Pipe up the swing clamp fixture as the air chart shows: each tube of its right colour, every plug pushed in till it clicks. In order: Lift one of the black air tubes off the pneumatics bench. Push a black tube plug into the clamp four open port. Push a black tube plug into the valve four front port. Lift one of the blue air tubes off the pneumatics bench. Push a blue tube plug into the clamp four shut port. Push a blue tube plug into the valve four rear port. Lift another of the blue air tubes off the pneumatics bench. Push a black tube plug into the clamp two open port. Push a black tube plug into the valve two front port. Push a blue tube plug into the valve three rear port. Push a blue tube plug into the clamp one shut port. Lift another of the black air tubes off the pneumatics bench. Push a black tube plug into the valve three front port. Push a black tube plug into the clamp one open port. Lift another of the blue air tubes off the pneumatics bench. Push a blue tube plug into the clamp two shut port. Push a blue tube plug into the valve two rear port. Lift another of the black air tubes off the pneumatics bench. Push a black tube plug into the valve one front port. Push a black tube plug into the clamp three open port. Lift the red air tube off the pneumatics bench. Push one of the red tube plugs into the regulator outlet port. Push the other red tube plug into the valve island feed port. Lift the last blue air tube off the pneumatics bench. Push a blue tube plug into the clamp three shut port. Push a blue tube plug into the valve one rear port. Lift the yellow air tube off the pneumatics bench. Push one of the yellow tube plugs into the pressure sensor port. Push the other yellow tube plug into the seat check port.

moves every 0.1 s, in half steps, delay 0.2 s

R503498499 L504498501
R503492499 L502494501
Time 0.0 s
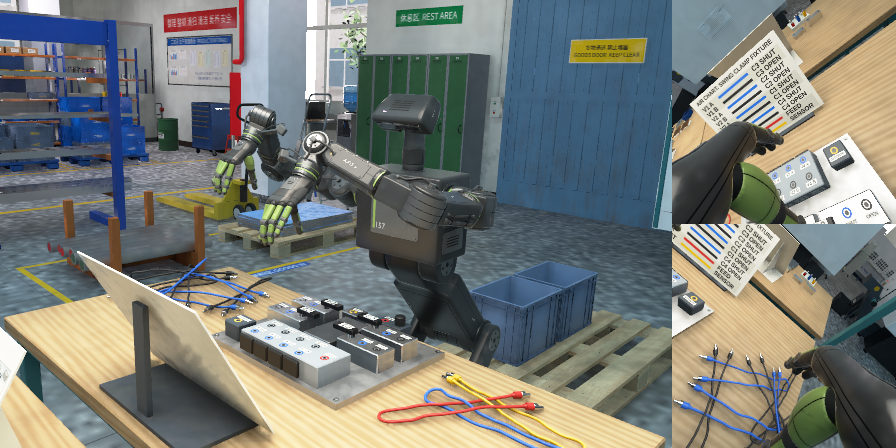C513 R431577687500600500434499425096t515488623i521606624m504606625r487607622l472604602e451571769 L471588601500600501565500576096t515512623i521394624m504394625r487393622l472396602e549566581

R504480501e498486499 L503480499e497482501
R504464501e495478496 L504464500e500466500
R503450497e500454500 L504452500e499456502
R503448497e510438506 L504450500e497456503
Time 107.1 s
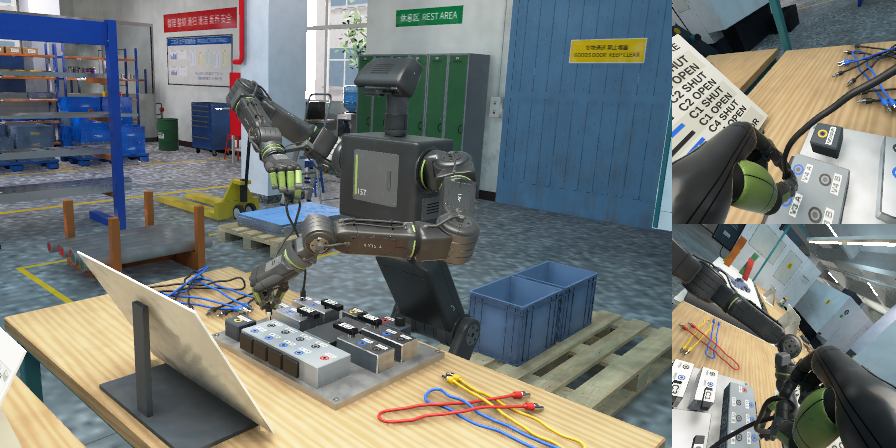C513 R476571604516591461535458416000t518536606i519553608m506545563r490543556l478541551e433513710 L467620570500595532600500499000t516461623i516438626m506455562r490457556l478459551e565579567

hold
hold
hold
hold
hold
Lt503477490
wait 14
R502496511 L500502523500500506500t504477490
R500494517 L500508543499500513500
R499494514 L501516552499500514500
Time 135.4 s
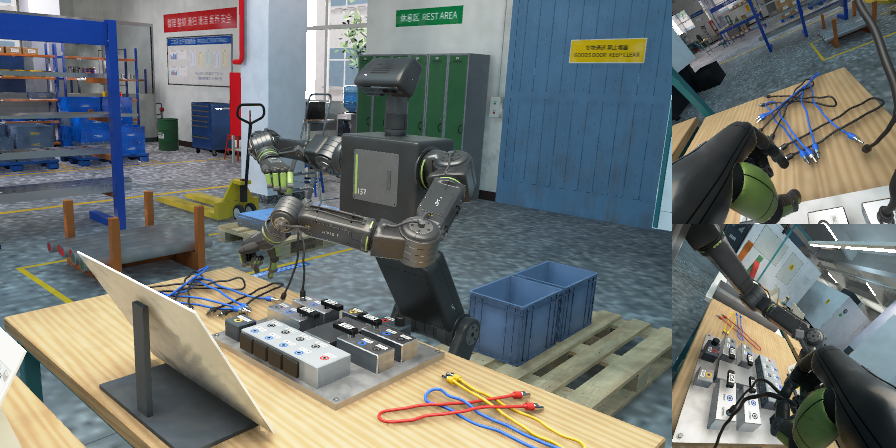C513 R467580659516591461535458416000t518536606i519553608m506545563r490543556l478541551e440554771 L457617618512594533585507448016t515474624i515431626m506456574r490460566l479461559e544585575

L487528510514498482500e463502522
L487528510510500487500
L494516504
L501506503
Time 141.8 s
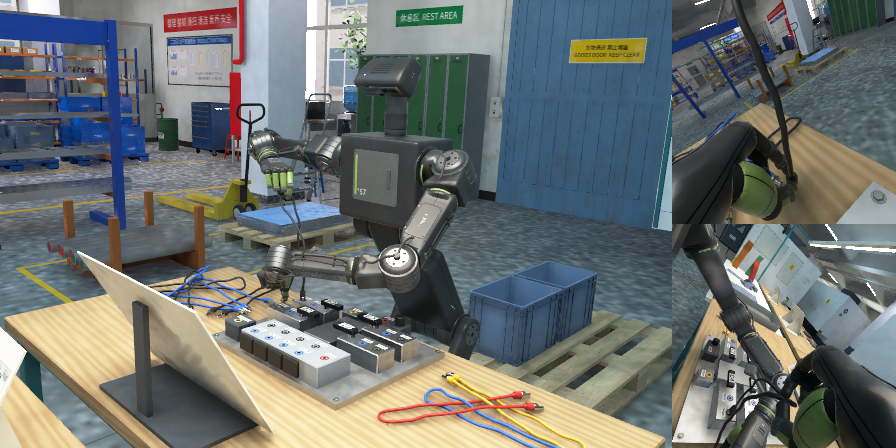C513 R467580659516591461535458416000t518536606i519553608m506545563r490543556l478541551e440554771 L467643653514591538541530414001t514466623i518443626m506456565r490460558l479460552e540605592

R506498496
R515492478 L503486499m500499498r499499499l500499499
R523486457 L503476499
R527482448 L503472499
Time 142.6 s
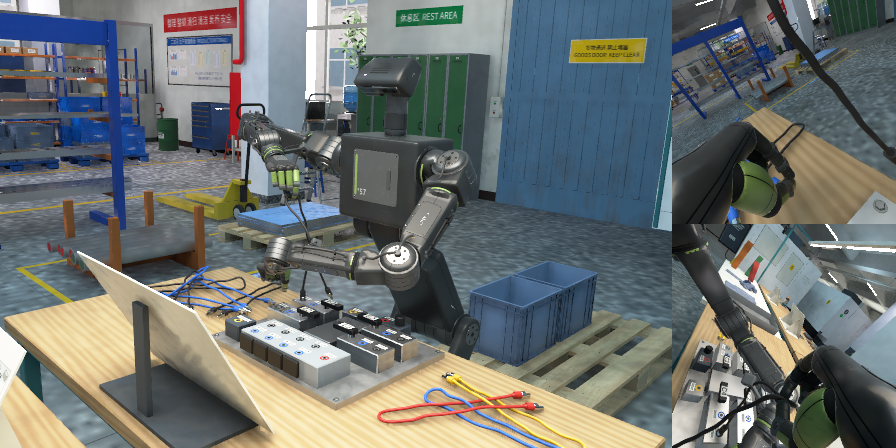C513 R473576645516591461535458416000t518536606i519553608m506545563r490543556l478541551e431535753 L467635651513591538544529415000t515459622i518451623m506455562r490457556l478458551e540602589

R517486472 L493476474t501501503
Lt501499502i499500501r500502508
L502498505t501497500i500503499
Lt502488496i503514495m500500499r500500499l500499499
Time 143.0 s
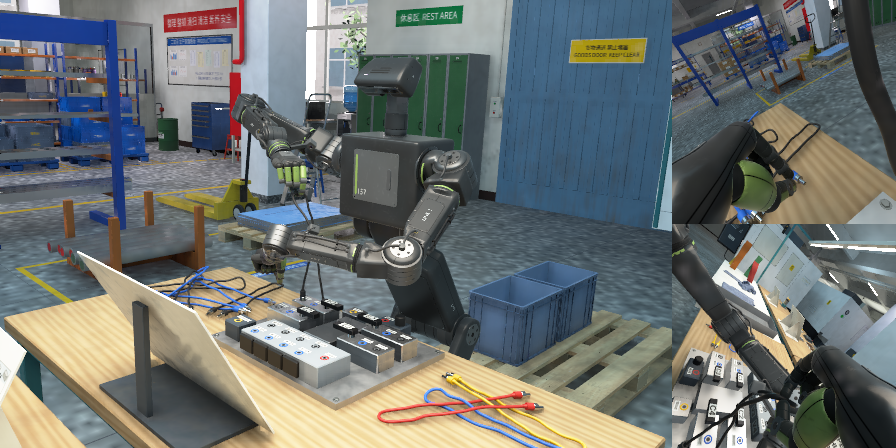C513 R477573636516591461535458416000t518536606i519553608m506545563r490543556l478541551e431525743 L464628645513591539551527418000t514461625i516448626m507456574r490460565l479461559e540598586

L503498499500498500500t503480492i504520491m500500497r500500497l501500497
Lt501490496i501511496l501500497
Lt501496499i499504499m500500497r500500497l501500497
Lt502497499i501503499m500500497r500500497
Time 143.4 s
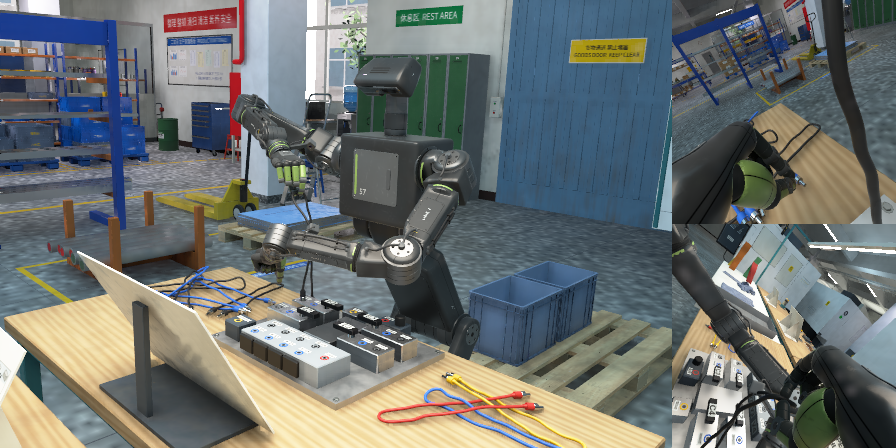C513 R477573637516591461535458416000t518536606i519553608m506545563r490543556l478541551e431525743 L464628645513591539552527419000t514459624i517450625m507456572r490460563l479461557e540598586

Li501503499m500500497r500499498l500499498
Lt501497499i501500500m500500499l500499500
L502496501t501498499i500497500r500499501
L503494499t501506500i499489502m500500503r500500502l500500502
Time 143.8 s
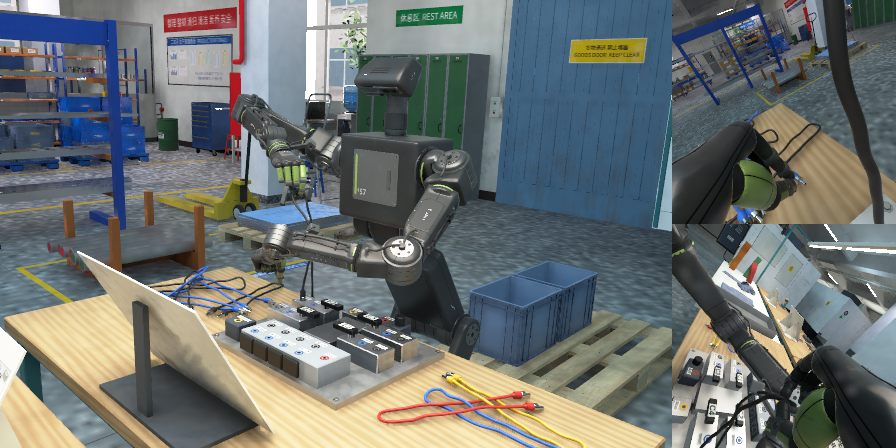C513 R477573637516591461535458416000t518536606i519553608m506545563r490543556l478541551e431525744 L464628645513591539552527419000t514461625i518451625m507456568r490460560l479460555e540598586

L502482494i499489501m500500505r500500504l500501503
L498460484t500513499i497479501m500500505r500500504
L492440471i498486499r500500502l500501502
L488424459t500507500i499492499r500500502l500500502
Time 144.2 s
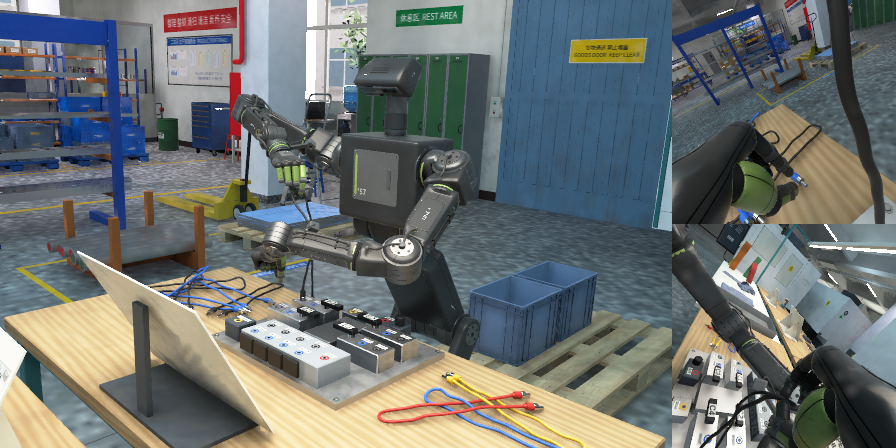C513 R477573637516591461535458416000t518536606i519553608m506545563r490543556l478541551e431525743 L464624643513591539552527419006t515468624i516439627m507456573r490460564l479461558e540596585

L486418452
L486424452t501500501
L489436457
L492450465500500500500t500499500i499500500
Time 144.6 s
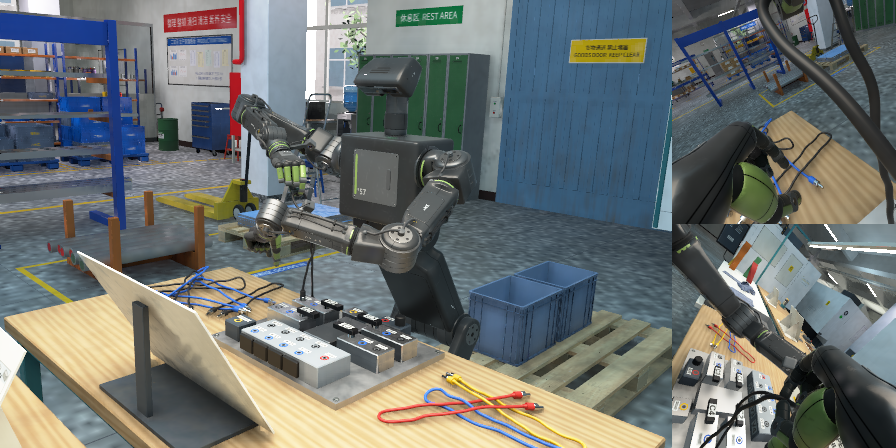C513 R477573637516591461535458416000t518536606i519553608m506545563r490543556l478541551e431525743 L461608634513591539552527419017t515475624i515431626m507456574r490460566l479461560e536588581

L494464476
hold
L503494499
hold
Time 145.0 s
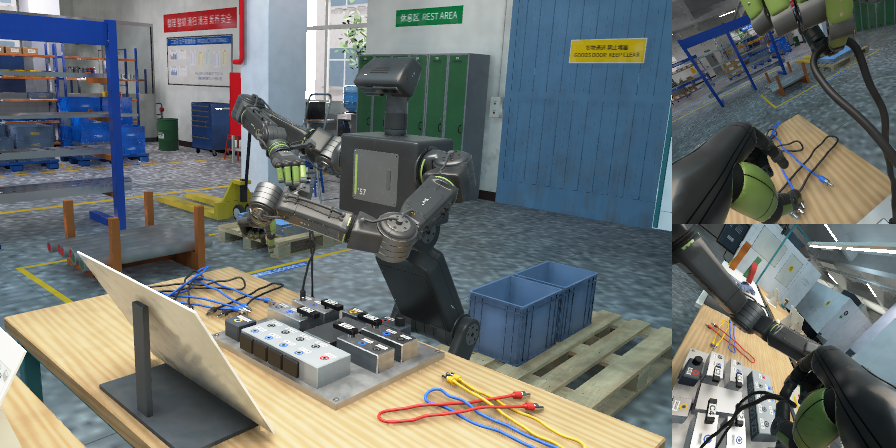C513 R477573637516591461535458416000t518536606i519553608m506545563r490543556l478541551e431525744 L459601628513591539552527419016t515474625i515431626m507456574r490460566l479461560e534583581

hold
R502482501
R495466502
R476466506
R456478509
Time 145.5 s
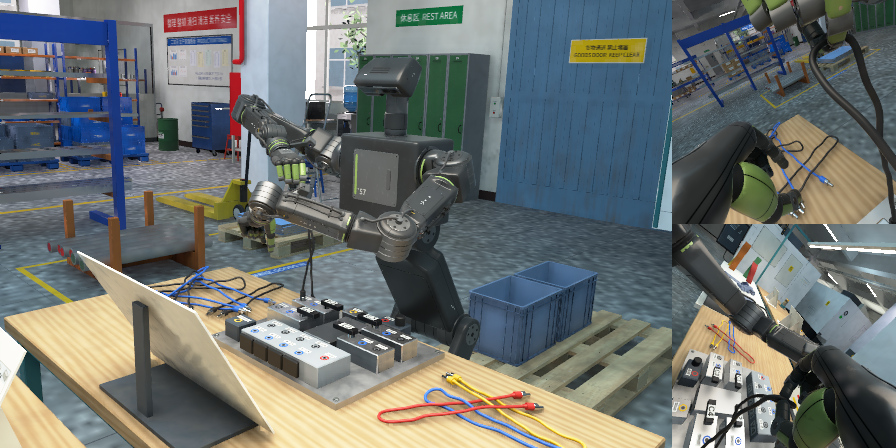C513 R476569637516591461535458416000t518536606i519553608m506545563r490543556l478541551e431526745 L459600628513591539552527419016t515474625i515431626m507456574r490460566l479461560e534583581

R444492506
R440506505
R441516507e499530519
R444520512e503524520
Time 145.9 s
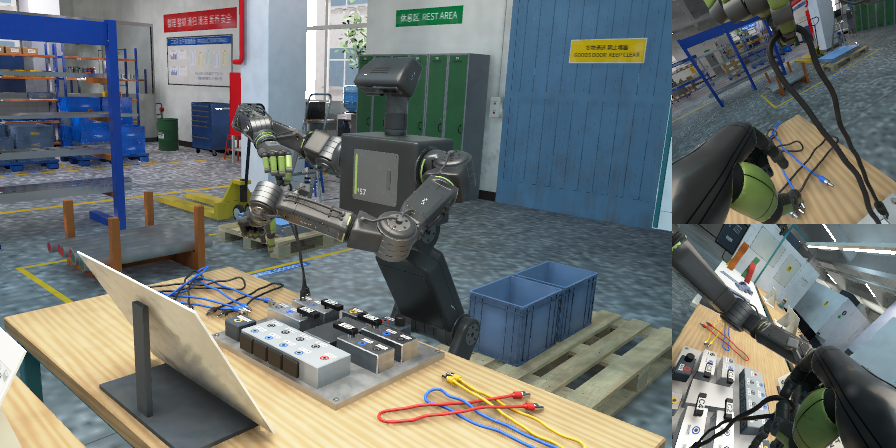C513 R462568639517591461535457416000t518536606i519552608m506545563r490543556l478541551e430535750 L459601628513591539552527419016t515474625i515431626m507456574r490460566l479461560e534583581

R450522519e506522528
R459526527e509524531
R486526537
R512528546
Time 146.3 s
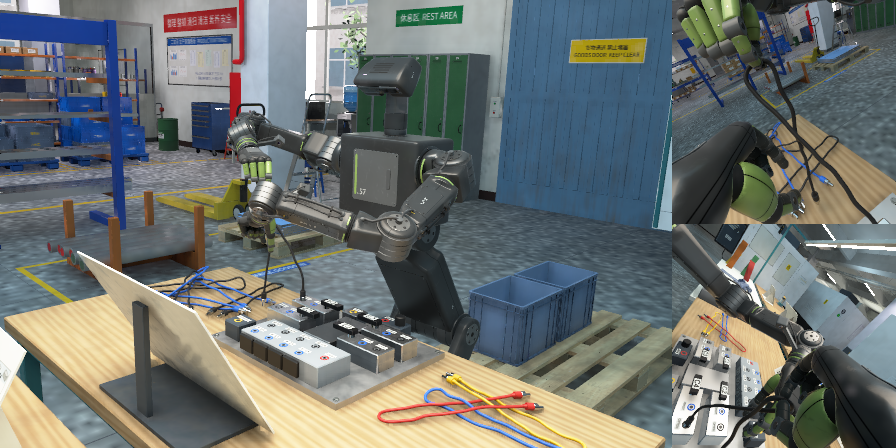C513 R453573643517590461535457416000t518536606i519552608m506545563r490543556l478541551e431540756 L459601628513591539552527419016t515474625i515431626m507456574r490460566l479461560e534583581

R534524545
R546520541 L503500499500498500500
R553518535 L500514494498490495500e504496495
R552516533 L495528490496482488500
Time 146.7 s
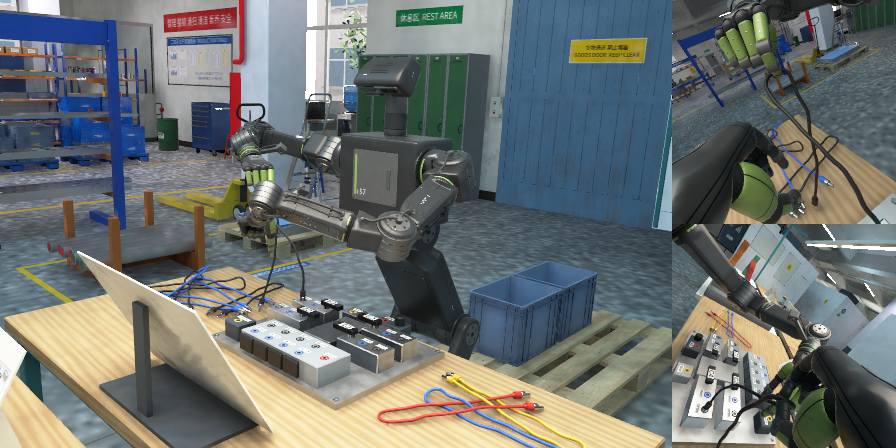C513 R458579653516590461535457416000t518536606i519553608m506545563r490543556l478541551e436548766 L459601628513591539552527419016t515474625i515431626m507456574r490460566l479461560e535583580

R543512527 L494534487495478485500
R533508521 L494536487496478483500
R519504512 L494536487498478484500
L494534487497478486500
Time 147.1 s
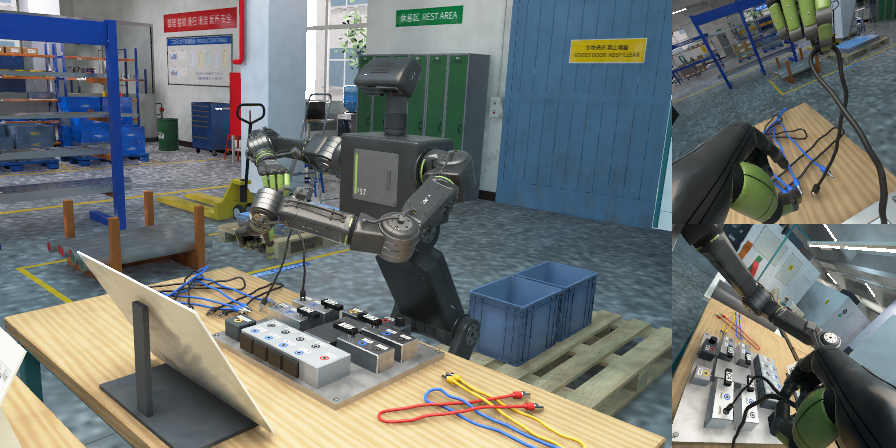C513 R467582659516591461535458416000t518536606i519553608m506545563r490543556l478541551e440554771 L457609626518591538568517429016t515474625i515431626m507456574r490460566l479461560e536583580

R504498500 L495534485497478486500
L495534485498480484500
L494536487499480485500
L494534489499480485500
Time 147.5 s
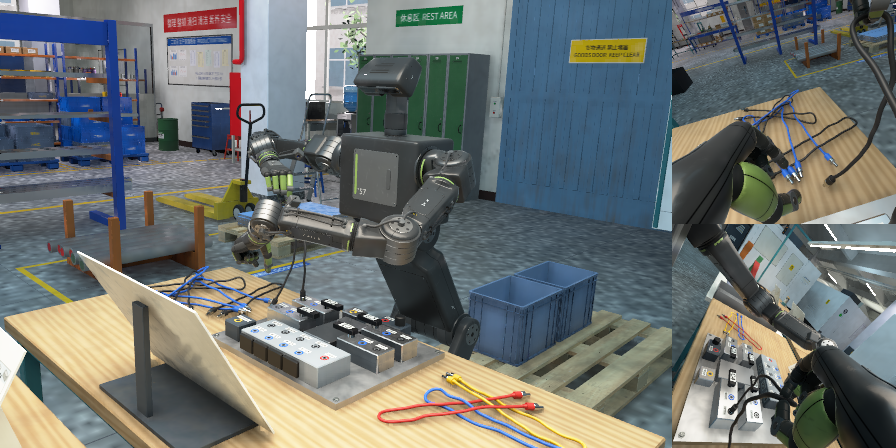C513 R467582659516591461535458416000t518536606i519553608m506545563r490543556l478541551e440555771 L455616623522589540579508439016t515474625i515431626m507456574r490460566l479461560e537585580

L494534487500484489500
L496532488500488494500
L498520493500494496500
hold
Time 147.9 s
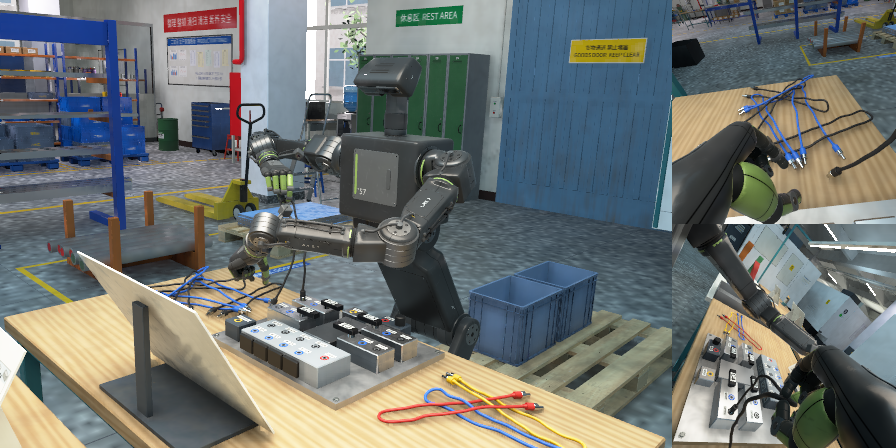C513 R467582659516591461535458416000t518536606i519553608m506545563r490543556l478541551e440555772 L453624620525587543586500449016t515474625i515431626m507456574r490460566l479461560e536587581

L503498499
hold
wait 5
L507508520493506508500
L512520537485514516500e511508498
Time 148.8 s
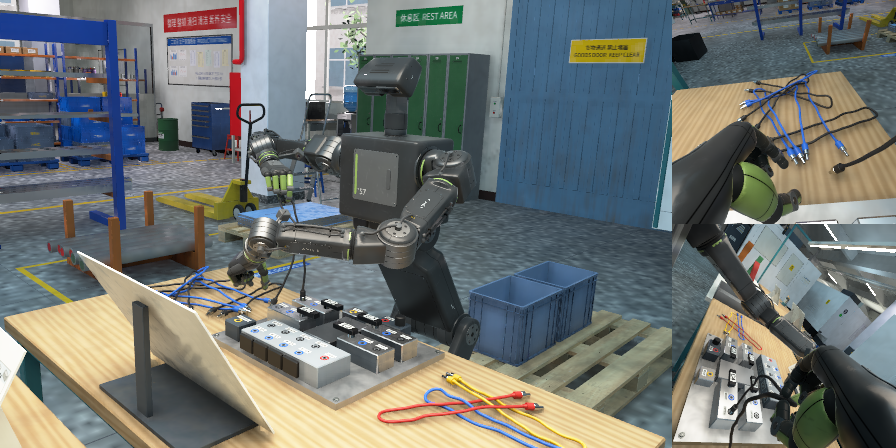C513 R467582659516591461535458416000t518536606i519553608m506545563r490543556l478541551e440555771 L453625620525587543586500449016t515474625i515431626m507456574r490460566l479461560e536587581

L515524544483516521500e510510497
L515524544485516522500
L515526544485516522500
L516526543485518522500
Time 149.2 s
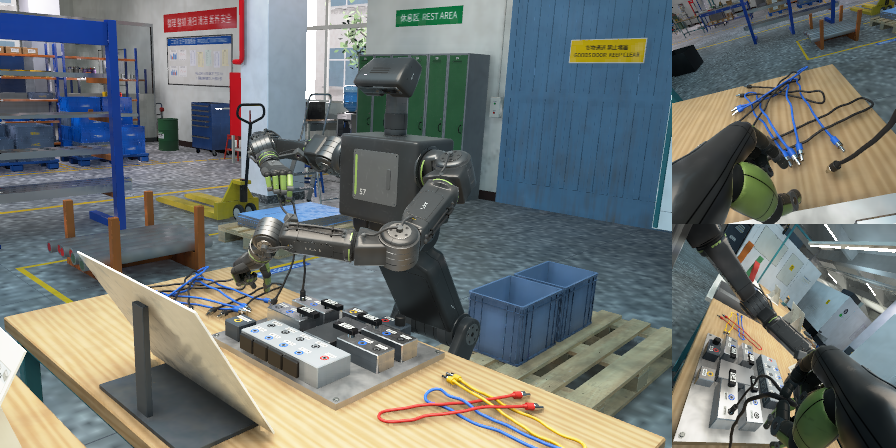C513 R467582659516591461535458416000t518536606i519553608m506545563r490543556l478541551e440555772 L455629627518593532581504441016t515474625i515431626m507456574r490460566l479461560e539590581

L516526543487518523500
L518528541489518524500
L522528538489516522500
L525530535491512518500
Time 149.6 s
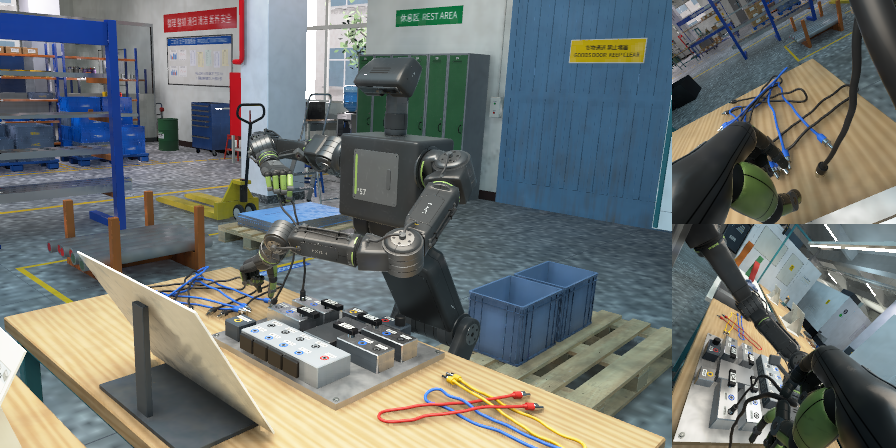C513 R467582659516591461535458416000t518536606i519553608m506545563r490543556l478541551e440555771 L457636636505598520571510431016t515474625i515431626m507456574r490460566l479461560e542594582

L525526529496508509500
L522518521
L513508511
hold
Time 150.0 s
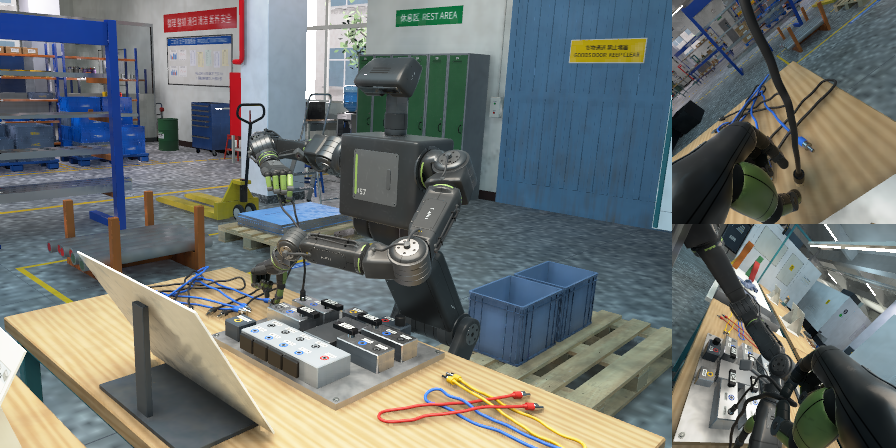C513 R467582659516591461535458416000t518536606i519553608m506545563r490543556l478541551e440555771 L462642643496599515564514425016t515474625i515431626m507456574r490460566l479461560e545599583

hold
hold
L503500497
L504502495t500495500i500505500
L504500495
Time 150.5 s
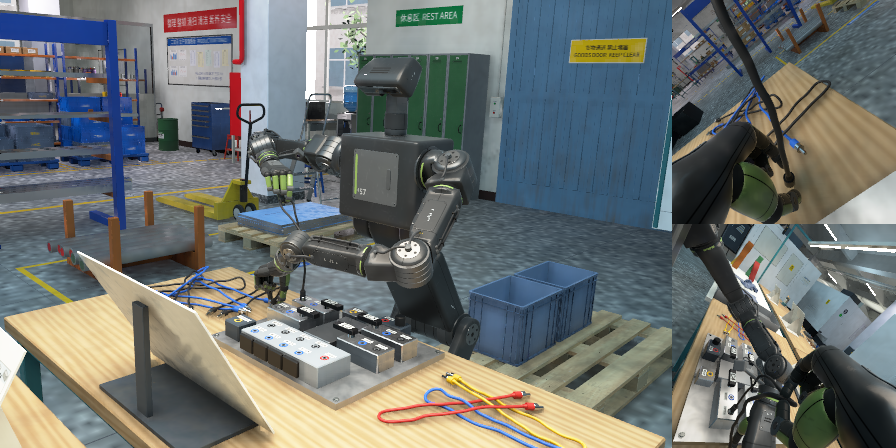C513 R467582659516591461535458416000t518536606i519553608m506545563r490543556l478541551e440555771 L462643644496599515564514425016t515474625i515431626m507456574r490460566l479461560e545599583

L503498497499500502500t500495500i500506500
Lt500495500i501506500
L502498501t500495500i501506500
Lt500495500i501506500
